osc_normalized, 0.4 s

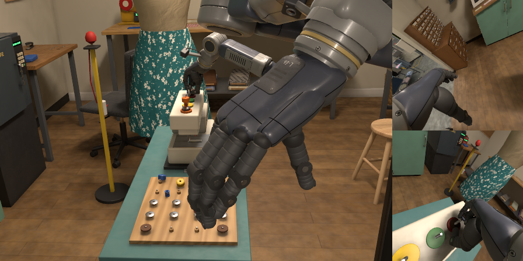R 444 -619 212, 12 6 -99, 47 -88 0, 15, tips 17 26 107, 17 66 109, 7 45 63, -10 43 56, -22 42 51. L 379 469 451, 0 0 -100, -96 -29 0, 96, tips 15 12 123, 21 -106 124, 4 -106 125, -13 -107 122, -28 -104 102. Base. Camera 437 805 661, 0 -92 -39, -100 2 -4

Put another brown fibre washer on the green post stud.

[0.006, 0.039, 0.303, 0.000, 0.000, 0.000, 0.48, -0.007, -0.029, -0.001, -0.006, 0.044, -0.007, 0.000, -0.015, 0.050, 0.002, -0.009, 0.041, 0.005, -0.016, 0.040, 0.000, 0.000, 0.000, 0.000, 0.000, 0.000, -1.00, 0.000, 0.000, 0.000, 0.000, 0.000, 0.000, 0.000, 0.000, 0.000, 0.000, 0.000, 0.000, 0.000, 0.000, 0.000, 0.000, 0.000, 0.000]
